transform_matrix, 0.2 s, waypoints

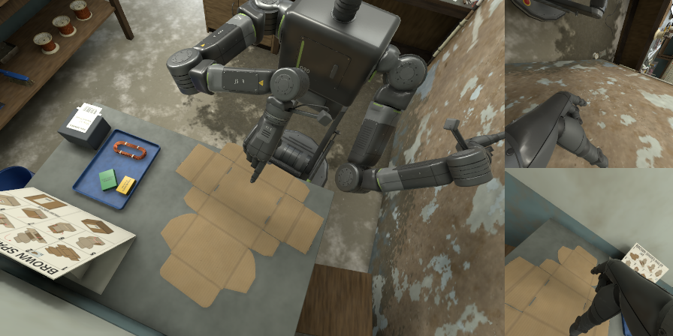R 436 20 264, 0 0 -100, 100 0 0, 72, tips 15 -12 123, 15 106 124, 6 44 74, -10 40 67, -21 39 59. L 58 508 325, -82 55 15, 30 17 94, 72, tips 15 12 123, 15 -106 124, 6 -44 75, -10 -40 66, -21 -39 59. Base. Camera 724 132 900, -37 -19 -91, -53 85 4
right matrix: 0.001 1.000 0.002 0.436 1.000 -0.001 0.003 0.020 0.003 0.002 -1.000 0.264; gripper: 0.072; thumb: 0.015 -0.012 0.123; index: 0.015 0.106 0.124; middle: 0.006 0.044 0.074; ring: -0.010 0.040 0.067; little: -0.021 0.039 0.059
left matrix: -0.495 0.295 -0.817 0.058 -0.814 0.173 0.555 0.508 0.305 0.940 0.154 0.325; gripper: 0.072; thumb: 0.015 0.012 0.123; index: 0.015 -0.106 0.124; middle: 0.006 -0.044 0.075; ring: -0.010 -0.040 0.066; little: -0.021 -0.039 0.059
base: 0.000 0.000 0.000

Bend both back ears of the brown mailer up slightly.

right matrix: 0.000 1.000 -0.001 0.436 1.000 0.000 -0.001 0.020 -0.001 -0.001 -1.000 0.264; gripper: 0.071; ring: -0.010 0.040 0.066; little: -0.021 0.039 0.060
left matrix: -0.432 0.654 -0.621 0.088 -0.717 0.169 0.677 0.497 0.547 0.737 0.396 0.307; gripper: 0.071; middle: 0.006 -0.043 0.075; little: -0.021 -0.039 0.060
